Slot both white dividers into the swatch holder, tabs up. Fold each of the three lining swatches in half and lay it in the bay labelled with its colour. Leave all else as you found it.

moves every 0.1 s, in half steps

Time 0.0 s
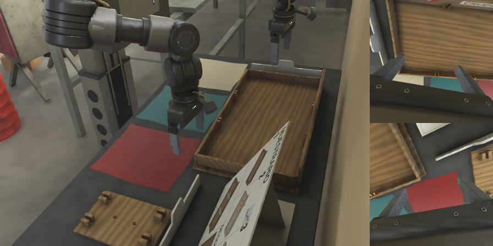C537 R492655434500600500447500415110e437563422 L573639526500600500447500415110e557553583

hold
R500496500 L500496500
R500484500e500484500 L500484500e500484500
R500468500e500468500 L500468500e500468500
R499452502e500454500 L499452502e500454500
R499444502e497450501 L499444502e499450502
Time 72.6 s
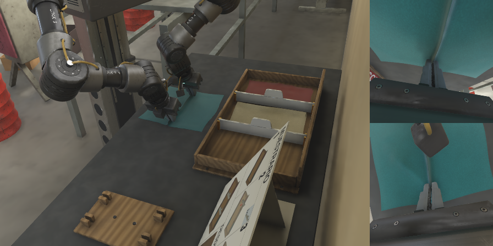C537 R475686506520588542590500457005e418602439 L495686548520588543410500543003e524585531

hold
hold
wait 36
R501500498 L503502499
R501482498e504484493 L503482499e503480495
R503456499e506470485 L503458499
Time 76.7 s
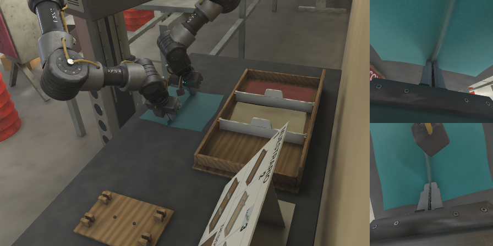C537 R475685506520588542590501457003e418601439 L495685548520588543410500543002e524584531

R504424500e510456478 L502428497
R504408500e512448475 L504410498
R508396498e518436473 L507394495e518398480
R512392495e524430475 L512390495e515388486
R516390493e525426477 L513390494e519392495
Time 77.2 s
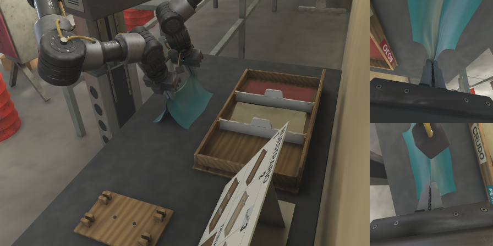C537 R477660505520589542590500457003e422587433 L497660547520588542410500543002e528564528

R515394495e524428482 L513394494e517394503
R514414496e520436486 L512412495e505398503
R510436499 L508436498e502420501
R503466499 L503466499
L501488498
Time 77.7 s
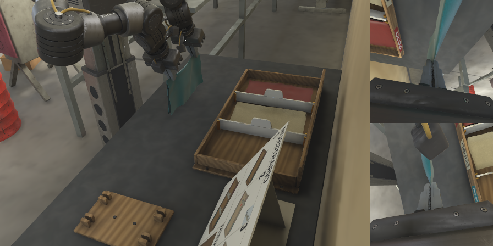C537 R480643505520589542590500457003e427573430 L499644546520588542410500543002e530543528

hold
hold
hold
R500500500
hold
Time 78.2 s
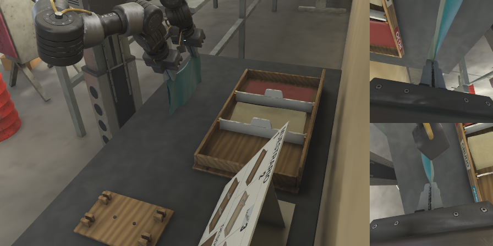C537 R480643504520589542590500457003e427573430 L499644546520588543410500543002e530543528

hold
L500500500
hold
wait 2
B501500493
B505500479
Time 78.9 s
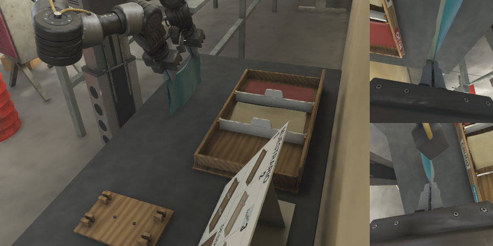C537 R480643504520589542590500457003e426573429 L499644546520588543410500544002e530543528

B509500461
B513499446
L499500495 B515499436
R498500496501502498500 L498500496 B517499431
B516499434
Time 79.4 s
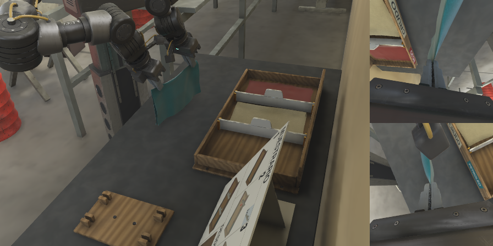C537 R468643488529588537578500438003e403573427 L496644524529588538421500561002e524543504

B514499443
B510500458
B506500476
R502500504
R504500505499498502500 L504500505
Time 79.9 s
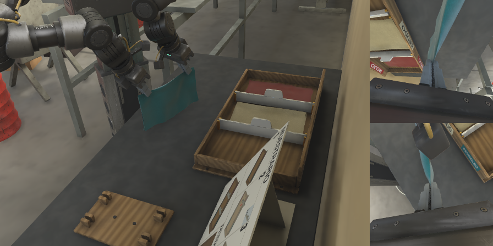C537 R461643482533588534571500430003e386573428 L493644515533588534428500569002e517543489

L502500504
hold
hold
hold
hold
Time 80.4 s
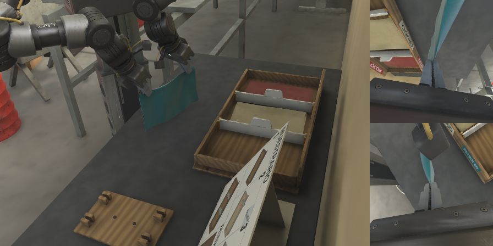C537 R461643482532589534572500431003e388573428 L493644515533588534428500569002e517543489

R509496492500506500500 L517496482500506500500
R519492479501514498500 L536492461497514501500
R532488465501522498500 L557486438497522501500
R538488455500528500500 L567486423500528500500
R543486453500530500500 L572484415501530498500
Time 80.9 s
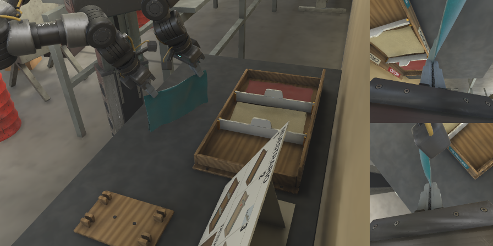C537 R468641475537588528560500420003e388572428 L505641502537588528440500580002e521538490

R543486453500532500500 L572484412500532500500e511468509
R544486456498532499500 L571486414498532499500e511466509
R546486457498532499500 L569488413498532499500e509472508
R546488457500530500500 L567490412498530499500e506482506
R548490456500530500500 L565490411500530500500
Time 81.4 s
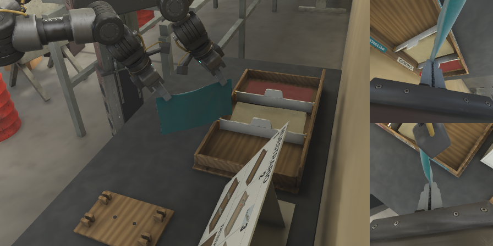C537 R479638464544588518537500407003e393570428 L522638480544588517463500593002e524531492

R550494457500530500500 L565492411500532500500
R550494457500530500500 L564492410498532499500e514504504
R549494459500530500500 L561494410498532499500e517512503
R551496460498530499500 L560496412498530499500e522526501
R552498461498532499500 L557500413498530499500e520526502
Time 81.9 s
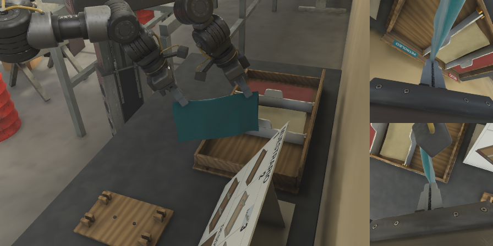C537 R492637453547588505511500401003e402569429 L538636458547588506489499599002e527533493

R555498460500530500500 L555502412498530499500e514534499
R556498459500530500500 L555500409500532500500e510534499
R556500459498530499500 L554502411500532500500e511548497
R556504463498532499500 L551504412497532501500e509556496
R553510468500530500500 L545512418497530501500e502562497
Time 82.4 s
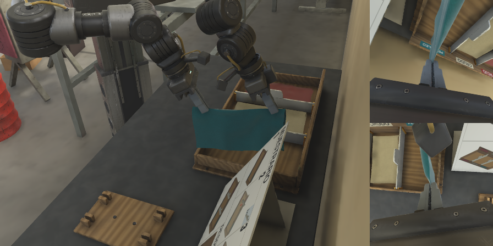C537 R506637443546588493484501401003e414568432 L552637435546588493516499599002e530544492

R541528482500528500500 L532530436498528499500e496568495
R525548493498526499500 L513552457498526499500e497568498
R512558507498524499500 L500560472498524499500e502564501
R507562516500520500500 L495564485498520499500e506562506
R510560531500514500500 L500566507500514500500e523554516
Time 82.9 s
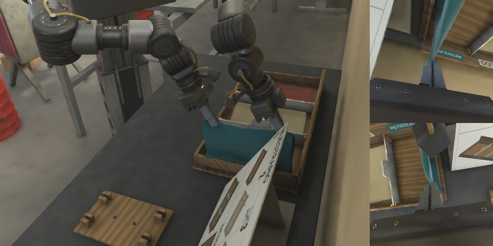C537 R512648443544588484466501406003e423576437 L555648427544588484534499594002e529560492

R516556540500508500500 L511558525499510502500e545536522
R523554552500504500500 L520554542
R525550556 L523550552
R524548558498502499500 L524550555498502499500
R521548556 L522548554
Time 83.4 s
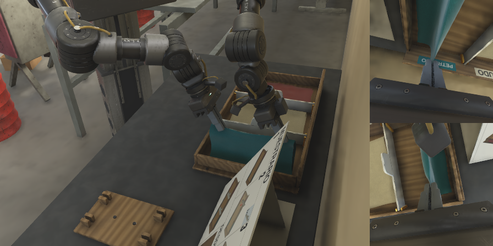C537 R517663456543588482461500408003e430586445 L560663438544588481539500592002e542567499

R524548555e534532538 L522550554
R523550552e534528538 L521550551
R520550549500502500500 L520550549
R518548545 L521550544
R515546541 L518546541
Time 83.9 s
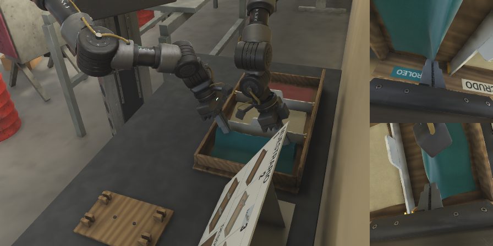C537 R523675469543588481460500408003e437594455 L565675450543588481539500592002e551573506

R514544536 L516546537
R512544532 L513542530
R511536525500500500512 L511538525500502500513
R505522515 L505522515
hold
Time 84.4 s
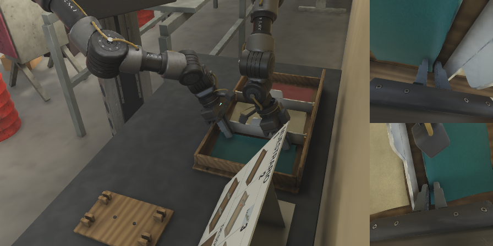C537 R525684475543588481460500408012e441600462 L568684456543588481540500592015e554579510

R500500500
hold
hold
hold
R491478504500500500505e496486486 L494478503502500501504
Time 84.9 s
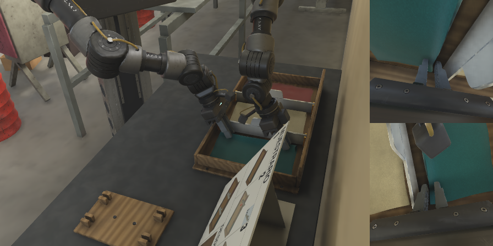C537 R525684475543588481460500408015e441600463 L567684457543588481540500592015e554579510

R482454508 L482454508
R470426513 L471426511
R462412517500498500540 L463412520500498500540
R458408520499494502540e486464464 L464408530501492503540e522434499
R457416522500486504536e491460467 L469416542502484504536
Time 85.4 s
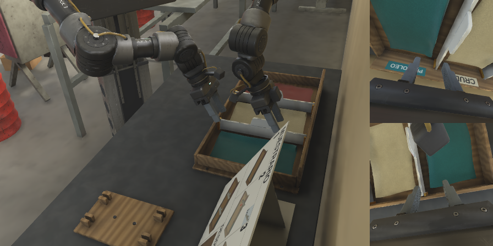C537 R517665479544588482463500407055e437594454 L560665461543589483537500593055e559566511

R456430523503476506500e490460469 L474430557502476504500
R457442522504470509500 L477442568503468506500e515454506
R459454523501466510500 L479454576504464509500e511444504
R462458522501462510500e493452473 L482458580504462509500e508436502
R465462521501460510500e497440473 L480462583504460509500e507436504
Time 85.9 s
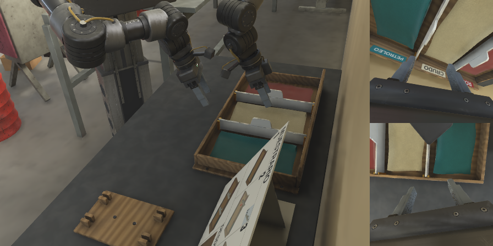C537 R507651484541591495490499401070e434584447 L554651479540592495510501599069e563553512

R467464520502460513500e500442477 L478462586503460511500e510442510
R470462520500462512500e504440481 L476462585501460510500e511440513
R472464521500462512500e506436485 L473464586501460510500e512450519
R475464520498460511500e507440488 L472464585501460510500e518460524
R477464519498462511500e507448492 L471464582501462510500
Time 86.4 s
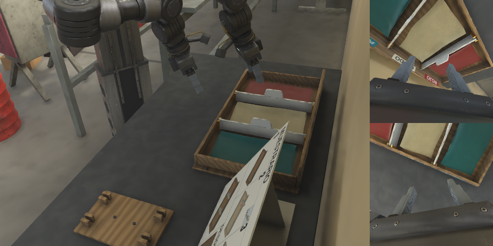C537 R499642489532595507524499403070e435568442 L547642500531595507477500597069e566539516

R482470515499470509500e506460497 L474470568500468507500
R489478512499478506500e507464500 L480478551499476506500e509476517
R494490506501488503500e504478500 L488488528500486504500e502480508
Re502492501
R498500499
